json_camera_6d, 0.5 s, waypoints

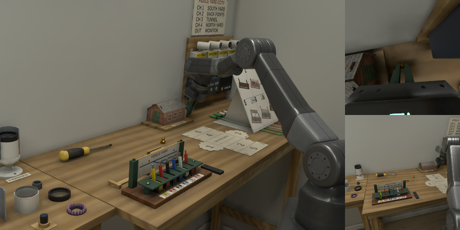R 68 -15 1740, -34 82 47, 66 -15 74, 10. Base. Camera 486, 8 -96 -28
{"arm": {"position": [0.068, -0.015, 1.740], "rotation": [-0.675, -0.558, 0.483, 0.656, -0.155, 0.739], "gripper": 0.010}, "base": [0.000, 0.000, 0.000]}

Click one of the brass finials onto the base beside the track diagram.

{"arm": {"position": [0.076, -0.071, 1.713], "rotation": [-0.713, -0.545, 0.441, 0.621, -0.197, 0.759], "gripper": 0.000}, "base": [0.000, 0.000, 0.000]}
